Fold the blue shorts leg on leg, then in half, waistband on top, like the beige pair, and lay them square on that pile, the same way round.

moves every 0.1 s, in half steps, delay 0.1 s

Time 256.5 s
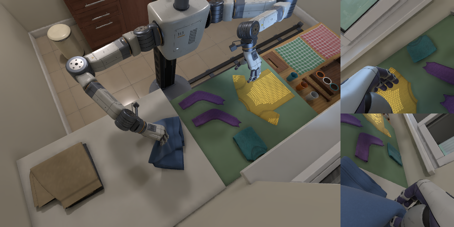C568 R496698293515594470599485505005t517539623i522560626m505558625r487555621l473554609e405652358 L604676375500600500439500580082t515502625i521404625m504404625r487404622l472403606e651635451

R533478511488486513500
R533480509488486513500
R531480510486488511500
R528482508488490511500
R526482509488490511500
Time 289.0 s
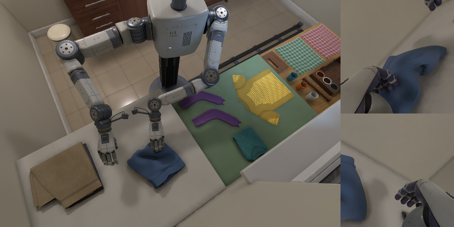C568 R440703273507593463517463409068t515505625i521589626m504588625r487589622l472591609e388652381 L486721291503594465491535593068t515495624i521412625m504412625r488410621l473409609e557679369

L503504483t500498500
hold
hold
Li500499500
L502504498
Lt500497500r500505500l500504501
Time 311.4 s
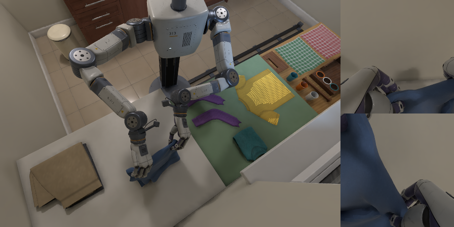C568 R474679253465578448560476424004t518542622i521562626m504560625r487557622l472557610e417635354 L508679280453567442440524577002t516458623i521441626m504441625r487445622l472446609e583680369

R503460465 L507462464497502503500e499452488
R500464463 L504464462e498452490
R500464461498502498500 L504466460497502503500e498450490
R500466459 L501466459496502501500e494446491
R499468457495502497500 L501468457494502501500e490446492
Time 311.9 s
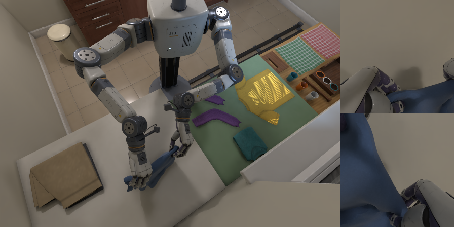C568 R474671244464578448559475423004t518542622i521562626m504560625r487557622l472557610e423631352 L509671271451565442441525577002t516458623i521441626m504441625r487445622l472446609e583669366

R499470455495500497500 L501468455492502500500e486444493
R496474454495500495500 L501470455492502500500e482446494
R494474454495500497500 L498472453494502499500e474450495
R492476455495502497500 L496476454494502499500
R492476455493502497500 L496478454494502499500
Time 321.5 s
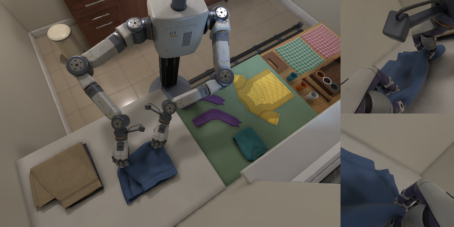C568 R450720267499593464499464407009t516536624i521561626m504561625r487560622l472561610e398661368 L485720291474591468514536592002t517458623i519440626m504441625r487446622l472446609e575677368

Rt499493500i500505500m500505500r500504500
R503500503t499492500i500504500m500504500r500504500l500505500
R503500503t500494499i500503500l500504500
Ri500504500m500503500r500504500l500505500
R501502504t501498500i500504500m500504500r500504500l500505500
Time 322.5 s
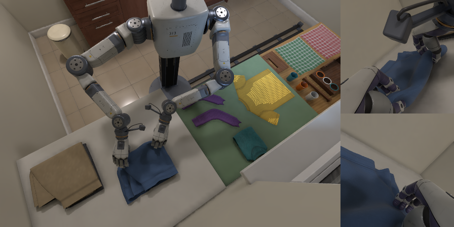C568 R451721268499593464499464407041t515519625i521574626m504574626r487575622l472577610e398661369 L485720292474591468513536592002t517458623i519440626m504441625r487446622l472446609e575677368

R501500506t500497500
R502492508t500496500i500504500m500505500r500505500l500505499
R502484510
R500476510t501495500i500505500m500505500r500505500l500505500
R500472508l500503500
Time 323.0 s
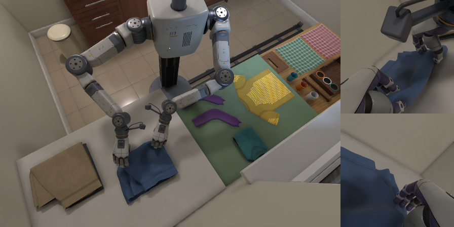C568 R451719270499593464499464407051t514514625i521580626m504580626r487581622l472583609e396660370 L485720292474591468513536592002t517458623i519440626m504441625r487446622l472446609e575677368

R499468506t500495500i500505500m500505500r500505500l501502501
R500464502l501502500
R499460496500504500500l500502500e498482500
R498456490498508500500t500499500e503484495
R499460484496510501500e506484491
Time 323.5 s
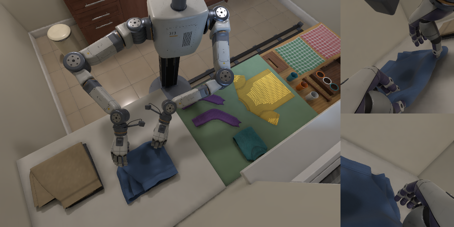C568 R451712271499593464498464407062t515509625i521585626m504586626r487586622l473587609e395658371 L485720292474591468513536592002t517458623i519440626m504441625r487446622l472446609e575677368

R499468478494510499500
R502478473494510499500
R504486471496510501500
R506490468496510501500
R507492466496510501500
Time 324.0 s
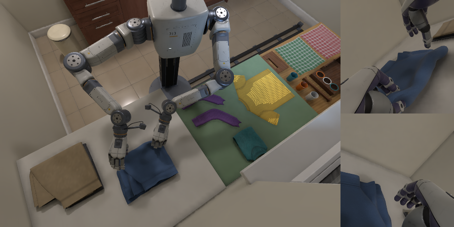C568 R451705265496592460490460409062t515508625i521585626m504586626r487586622l472588609e399656366 L485720292474591468513536592002t517458623i519440626m504441625r487446622l472446609e575677367

R508494461494510501500
R512496459496510501500
R514498458496508501500
R514498458496508501500
R514498460496508501500
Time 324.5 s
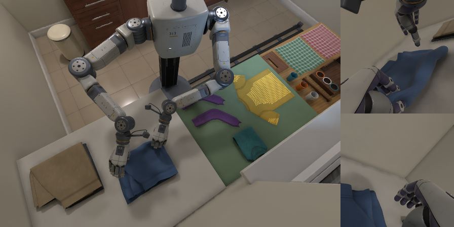C568 R453704255492590458484457411062t515508625i521585626m504586626r487586622l472588609e407657359 L485720292474591468513536592002t517458623i519440626m504441625r487446622l472446609e575677367

R514498462496508501500
R515500464496506501500
R512500469
R508500480498502500500
hold
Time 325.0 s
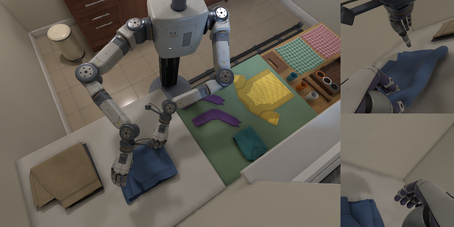C568 R456703247490589456480455413062t515508625i521585626m504586626r487586622l472588609e414658354 L485720292474591468513536592002t517458623i519440626m504441625r487446622l472446609e575677367

hold
hold
R506500491e507492496
R510500479500498500500
R516502470500496500500
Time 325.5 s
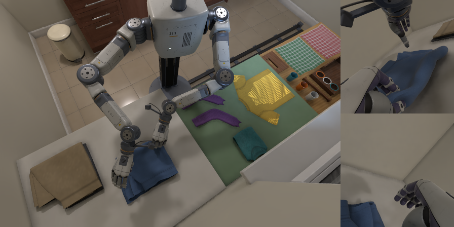C568 R457703246490589456479455413062t515508625i521585626m504586626r487586622l472588609e414658353 L485720292474591468513536592002t517458623i519440626m504441625r487446622l472446609e575677367

R518504468500494500500
R521508465500492500500
R519510465500492500500
R519514465500492500500
R517516466500492500500
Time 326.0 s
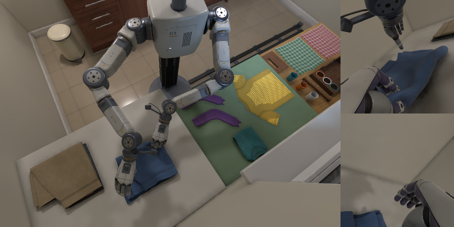C568 R461705238492589456484455412062t515508625i521585626m504586626r487586622l472588609e421659349 L485720292474591468513536592002t517458623i519440626m504441625r487446622l472446609e575677367

R516520468498492500500
R515520472498492500500
R513522477498492500500
R510522479500494500500
R508526482500496500500
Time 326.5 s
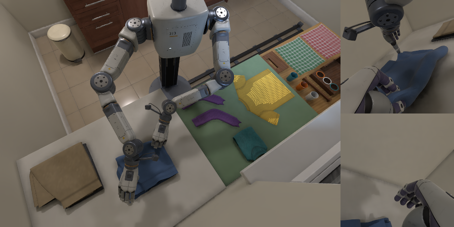C568 R465710231495589455490455411062t515508625i521585626m504586626r487586622l472588609e429662346 L485720292474591468513536592002t517458623i519440626m504441625r487446622l472446609e575677367

R505528485500498500500
R504532489e523510493
R502532491
R502528491
R501526494
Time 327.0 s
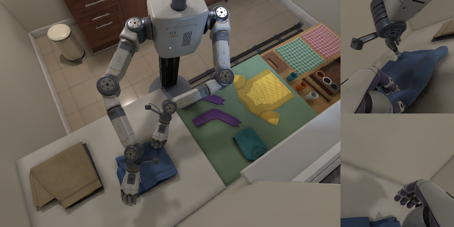C568 R466717228495589455491455411062t515508625i521585626m504586626r487586622l472588609e435666344 L485720292474591468513536592002t517458623i519440626m504441625r487446622l472446609e575677368

R497520495
R495514497
R493506495
R490504492
R487504488
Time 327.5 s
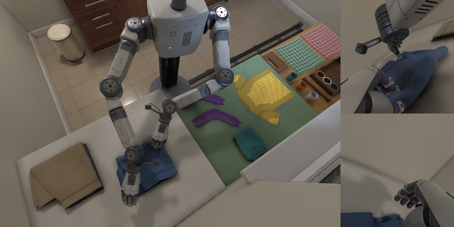C568 R465720226496589455491455411063t515508625i521585626m504586626r487586622l472588609e437667344 L485720292474591468513536592002t517458623i519440626m504441625r487446622l472446609e575677368

R485504489
R485504489
R485504489
R485504487
R485504487t497501500
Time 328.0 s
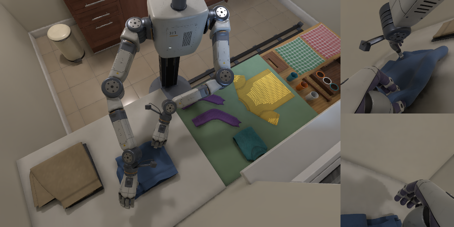C568 R462720224496589455491455411063t517507625i521585626m504586626r487586622l472588609e439668343 L485720292474591468513536592002t517458623i519440626m504441625r487446622l472446609e575677368

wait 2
Rt496503500
Rt496503499
Rt496504499
R493504495t496504499
R491500494
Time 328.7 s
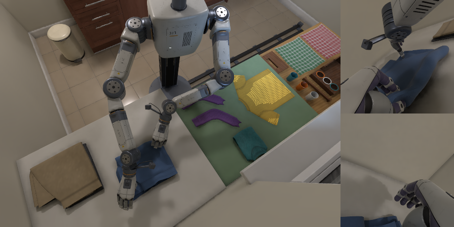C568 R461720223496589455491455411063t516507624i521585626m504586626r487586622l472588609e440668343 L485720292474591468513536592002t517458623i519440626m504441625r487446622l472446609e575677368

R488500490
R488500490
R488500490t498501501
R485500489t499501501
R485502489
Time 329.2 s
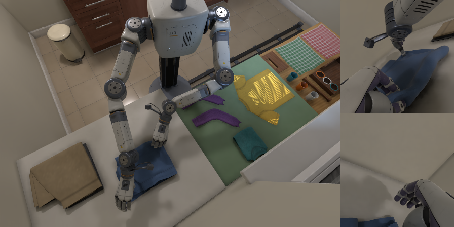C568 R459720221496589455491455411061t513510624i521585626m504586626r487586622l472588609e442668342 L485720292474591468513536592002t517458623i519440626m504441625r487446622l472446609e575677368

R485502489t499500500
R486504491t500499500
R485502489
R488502492
Rt499499500
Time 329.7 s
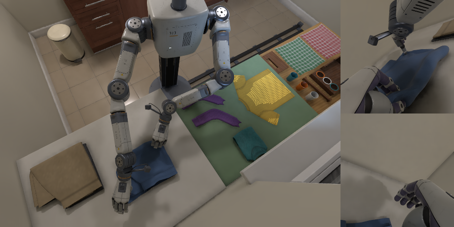C568 R455720219496589455491455411061t514510624i521585626m504586626r487586622l472588609e447669342 L485720292474591468513536592002t517458623i519440626m504441625r487446622l472446609e575677368

Rt500499500
Rt499499500
Rt499498500
R500502498
hold
R500496498
R498486500
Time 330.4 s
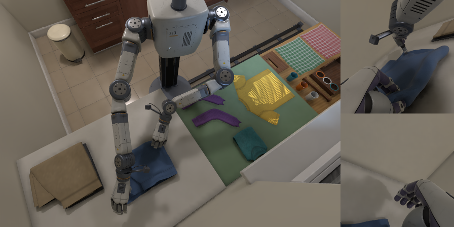C568 R455720219496589455491455411062t515508625i521585626m504586626r487586622l472588609e447669342 L485720292474591468513536592002t517458623i519440626m504441625r487446622l472446609e575677368

R498474502
R501468506t500500499
R502464512t501500500
R502462520502500500500t501501500
R500464531504502499500e440464515
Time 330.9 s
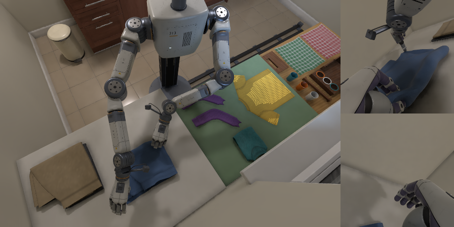C568 R455714220495589455491455411063t514508624i521585626m504586626r487586622l472588609e441666342 L485720292474591468513536592002t517458623i519440626m504441625r487446622l472446609e575677368

R500464539504502499500
R495470546504502499500
R494474548504502499500
R490480547506502499500
R489486545506502499500
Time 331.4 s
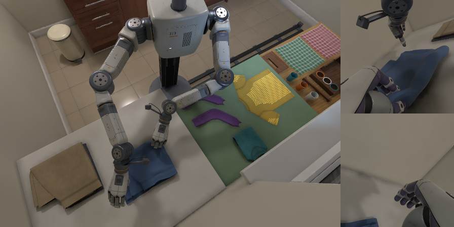C568 R454707229495590457490457410062t515508624i521585626m504586626r487586622l472588609e427659347 L485720292474591468513536592002t517458623i519440626m504441625r487446622l472446609e575677367

R487488544506502499500
R485490544504502499500
R482492543504502499500e460484523
R482494541504502499500
R483496536504502499500
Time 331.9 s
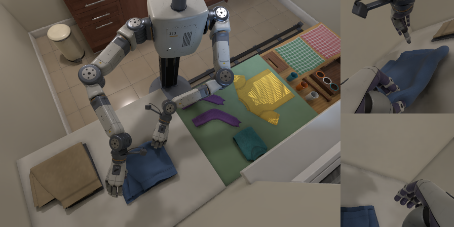C568 R451704240495592461487460409062t515508624i521585626m504586626r487586622l472588609e414655353 L485720292474591468513536592002t517458623i519440626m504441625r487446622l472446609e575677368

R484498532504502499500
R489500523504502499500
R495500513
hold
hold
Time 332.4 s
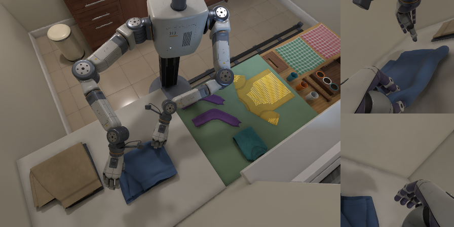C568 R448703246495593463486463408062t515508624i521585626m504586626r487586622l472588609e410655356 L485720292474591468513536592002t517458623i519440626m504441625r487446622l472446609e575677368

hold
R498500509
R496500519
R494500530
R495502534
R495506536
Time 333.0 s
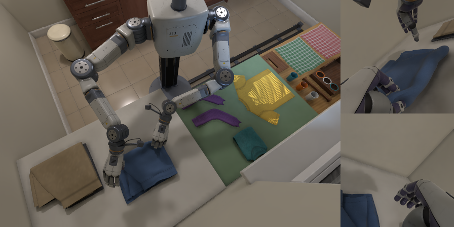C568 R447703250495593463486462408062t515508624i521585626m504586626r487586622l472588609e407655359 L485720292474591468513536592002t517458623i519440626m504441625r487446622l472446609e575677368

R496508538
R497508542502502500500
R499508543
R501510545
R501514545e478496521
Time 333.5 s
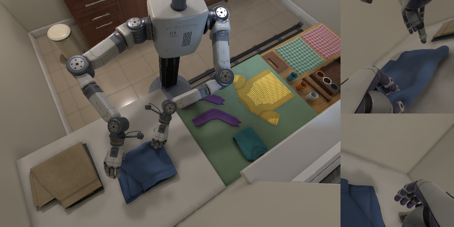C568 R447705259494593463485463408062t515508624i521585626m504586626r487586622l472588609e401656365 L485720292474591468513536592002t517458623i519440626m504441625r487446622l472446609e575677368

R502516547500502500500
R504516548502502500500
R506518548502504500500
R508522545
R508526539
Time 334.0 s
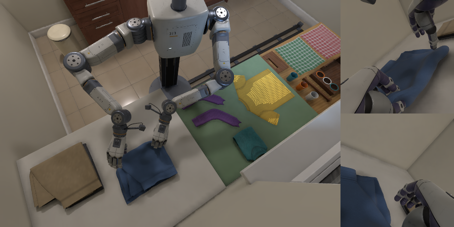C568 R448709270494593464483463408062t515508624i521585626m504586626r487586622l472588609e397656369 L485720292474591468513536592002t517458623i519440626m504441625r487446622l472446609e575677368

R507530531
R505534522502500502500
R503536514
R502536508
R501536504
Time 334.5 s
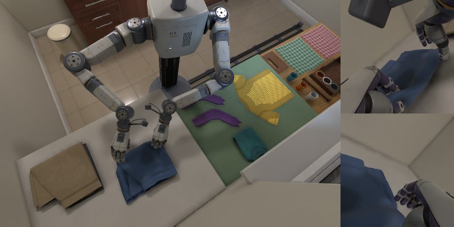C568 R449716276493593465483464408062t515508624i521585626m504586626r487586622l472588609e396659370 L485720292474591468513536592002t517458623i519440626m504441625r487446622l472446609e575677367

R500532498
R499526496
R499514496
R500506498
hold
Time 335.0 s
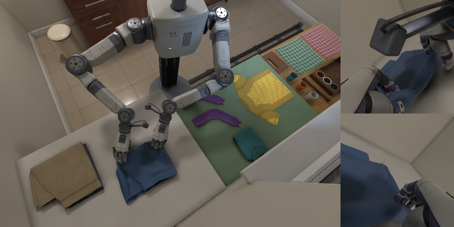C568 R449722276493593465483464408062t515508624i521585626m504586626r487586622l472588609e397661369 L485720292474591468513536592002t517458623i519440626m504441625r487446622l472446609e575677367

hold
R500504498t500503500i500499500m500499500r500494500l500494500
R499506496t501509500i499496500m500497500
R498506492t501519498i499491499m500495499
R498504492t501521497i499489499m500493499r500497500l500498500
R498502492t501522495i500487498m500491498r500495500l500496500
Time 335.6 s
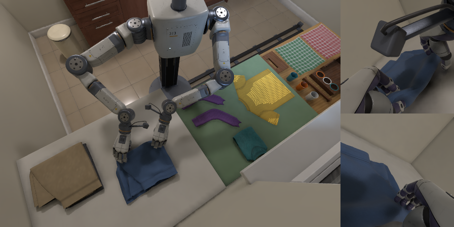C568 R449723275493594465483465408044t515521624i521579625m504582625r487581622l472582609e397661369 L485720292474591468513536592002t517458623i519440626m504441625r487446622l472446609e575677367

R498500492t500492501i501500500m500496500r500498500l500498500
R498500490t500494502i500500501m500500501r500493500l500494500
R498502490t500495502i500500501m500500501r500494500l500494500
R498502488t500501500i500498500r500496500l500496500
R498502490t499496501i500499500m500496500r501500500l500501500
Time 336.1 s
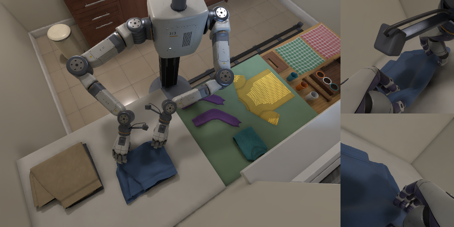C568 R448723273493593465483464408035t516525624i521573625m504577625r487572622l472574609e398661368 L485720292474591468513536592002t517458623i519440626m504441625r487446622l472446609e575677367

R498500488t500501500i500498500m500499500r500498500l500498500
R498502490t500507499i500495500m500498500r500497500e507496492
R498502488t501517496i500491498m500497499e507496492
R500502490t502522494i500489497m500494498r500497500l500497500e507496492
R498502490t502520494i500489497m500493498r500497500l500497500
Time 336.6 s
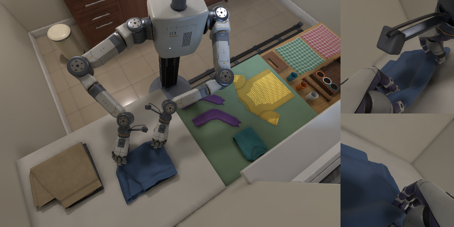C568 R448723271493593465483464408026t515530623i521568625m504574625r487570622l472572609e399661367 L485720292474591468513536592002t517458623i519440626m504441625r487446622l472446609e575677368

R496502491t501516494i500491498m500494499r500497500l500497500
R496502491t501513495i499491498r500496500l500497500
R496502493t501514495i499490498m500496500l500497500
R496504493m500496500r500497500l500497500
Rt501517493i500489497m500495499r500497500l500497500
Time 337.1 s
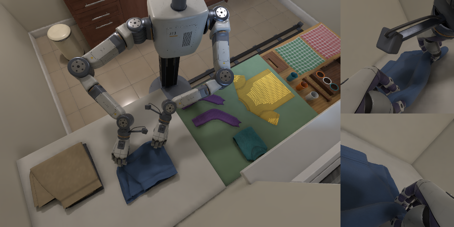C568 R448723269493593465484464408009t517540621i521562624m504566624r487566622l472567609e400661366 L485720292474591468514536592002t517458623i519440626m504441625r487446622l472446609e575677368

Rt501518492i500488496m500495499r500496500l500497500
R496504501t501519492m500495499l500497500
Rt502520492i499487496
R497506503t502520491m500495499r500497499
R497506503t502521490i499486495m500494498l500499500
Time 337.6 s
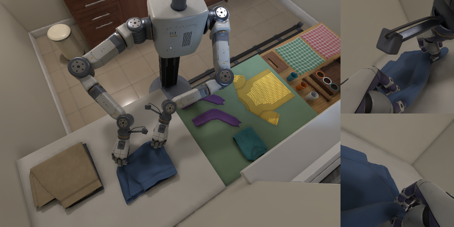C568 R448723269493593465484464408008t517541621i521562624m504565624r487563622l472563609e400661366 L485720292474591468513536592002t517458623i519440626m504441625r487446622l472446609e575677368

R497506505i499485495r500496499l500498500
R497506505
R497508505m501494498
hold
R497506503t502522490
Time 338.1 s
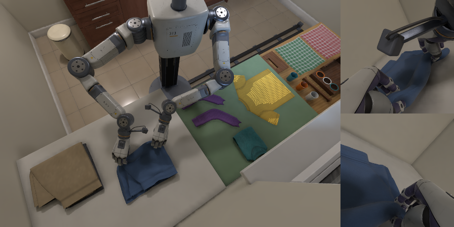C568 R448724270493593464484464408007t517541622i521562625m504564624r487561622l472561609e400661366 L485720292474591468513536592002t517458623i519440626m504441625r487446622l472446609e575677368

Rm500494498
hold
Ri499484494
Rl500499500
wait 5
L502504502t501477489i501519493m500507497l500499500
R496504501 Lt500490495i502510496m500503498r501497500l500495500
R496502501 L503506503t498506500i502500499m500497500r501492499l500490500
L503504503t498510501i501497499m500496500l500492500
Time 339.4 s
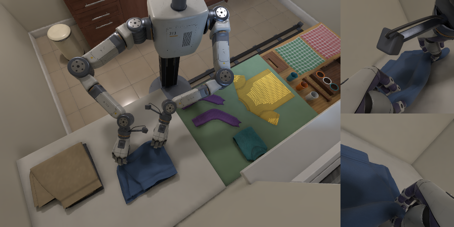C568 R448723270493593464484464408007t517541622i520562625m504564624r487561622l472560609e399661366 L485721292474591468513536592005t517460623i521440626m504440625r487443622l472441609e575677368

R496500501 L501504504t497516501i500491499m500490500r500488499l500490500
L501500504t498513501i500494499m500494500r500494500
R498498500 L501500504t499515500i500490500m500491500r500490500l500490500
R498498498m501494498 L501498504t500506500i500495500m500495500
R498496498 L501496504t500506500i500493500m500492500r500491500l500491500
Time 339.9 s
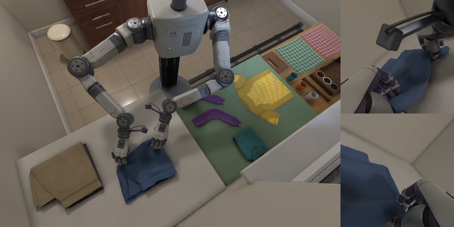C568 R448723270493593465483464408006t517541622i520562625m504563624r487561622l472560609e399661367 L485721293474591468513536592034t515479624i521429625m504430625r488430621l472429609e576678368

R498496498r500497500 Li500495500r500494500l500493500
R500494500m500494498 L500494502t500506500i500493500m500492500r500492500l501493500
R500494500 L501492504m500495500l500495500
R500494500 L503488505t500506500i500494500m500494500r500494500l500494500
R498496500m500494498 L504486507
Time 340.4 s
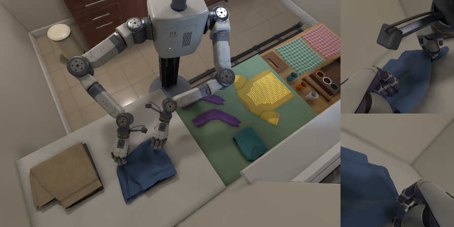C568 R448722270493593465483464408006t517541622i520562625m504563624r487560622l472560609e399661367 L486720294474591468513536592050t515486624i521421625m504420625r487419621l472418609e577677368

R498496500 L506480507
R498494500 L506476507
Rt502522490 L506470507
R500494500 L506468507
Ri500483495m500494498 L506466507
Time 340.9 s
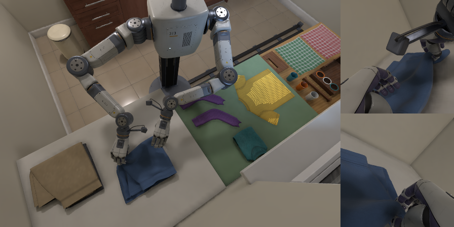C568 R447721270493593465483464408006t517542622i520562625m504563624r487560622l472560609e399660367 L487713295474591468513536592056t514489624i521417625m504417625r487417621l472414609e580675367

Ri500483494 L506468507e511476496
Rt502522489i500482494m500493498r501497499l500499500 L503478505
Rt502523489
L500500500
Rm501493497
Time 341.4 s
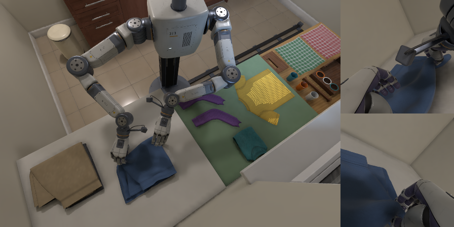C568 R447721270493593465483464408006t517541622i521562625m504562625r487559622l472559609e399660367 L488709296474591468513536592056t514489624i521417625m504417625r487417621l472414609e581672367

Ri499482493l500499500
R497498497 L500498502500502500500
R496498491500496500500 L501494504498504500500
R494498483500494500500 L501490506498506502500
R491498477498492500500 L502488508498506502500
R491496475498490500500 L502488510499508504500
